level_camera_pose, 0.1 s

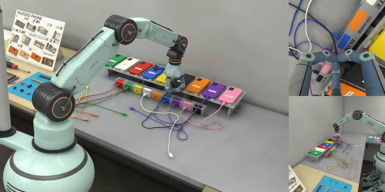R 130 940 1561, -6 100 -7, 56 9 82, 0, tips 0 -5 132, 7 4 132, -7 1 131. Base. Camera 1019, 0 53 85, 100 0 0
R533735640494600493556509582000t500500500i500500500m500500500 B500500500

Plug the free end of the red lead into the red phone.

R533735641494600493556509582003t500513491i484491485m515494487
